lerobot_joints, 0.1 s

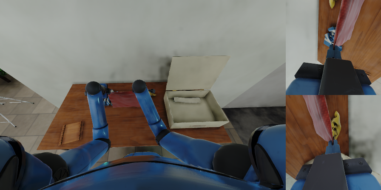R joints -31 22 112 -16 -105 -67, 563 3 301, 53 0 -85, 85 0 53, 5. L joints 4 14 124 2 -106 -93, 563 245 299, 53 0 -85, -85 0 -53, 4. Torso joints 756. Base. Camera 104 -3 873, 60 -2 -80, -4 -100 0
{"right_j1.pos": -30.9, "right_j2.pos": 22.1, "right_j3.pos": 111.7, "right_j4.pos": -16.3, "right_j5.pos": -105.2, "right_j6.pos": -67.4, "right_grip.pos": 5, "left_j1.pos": 4.4, "left_j2.pos": 14.3, "left_j3.pos": 123.7, "left_j4.pos": 2.2, "left_j5.pos": -106.1, "left_j6.pos": -92.9, "left_grip.pos": 5, "t1.pos": 755.9, "forward.pos": 0.0, "left.pos": 0.0, "turn_left.pos": 0.0}

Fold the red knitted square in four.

{"right_j1.pos": -28.5, "right_j2.pos": 20.9, "right_j3.pos": 113.2, "right_j4.pos": -15.2, "right_j5.pos": -104.9, "right_j6.pos": -69.3, "right_grip.pos": 4, "left_j1.pos": 1.3, "left_j2.pos": 14.3, "left_j3.pos": 123.3, "left_j4.pos": 0.6, "left_j5.pos": -105.4, "left_j6.pos": -90.8, "left_grip.pos": 0, "t1.pos": 755.9, "forward.pos": 0.0, "left.pos": -0.1, "turn_left.pos": 0.0}
